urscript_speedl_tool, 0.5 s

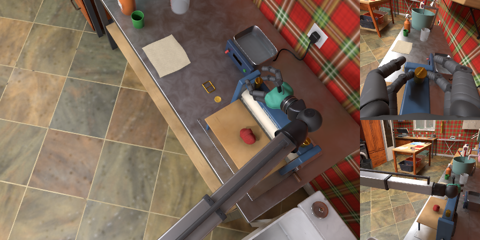R 274 998 520, -46 42 78, 79 -19 58, 57, tips 18 -36 147, 18 36 147, -18 19 143, -18 -20 144. Camera 1279, 0 94 35, 100 0 0

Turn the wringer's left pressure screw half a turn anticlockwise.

speedl(in_tool([0.000, -0.003, -0.007, 0.79, 0.17, -0.38]), a=5)
rq_move(141)
set_thumb([0.000, 0.000, 0.000])
set_index([0.000, 0.000, 0.000])
set_middle([0.000, 0.000, 0.000])
set_ring([0.000, 0.000, 0.000])
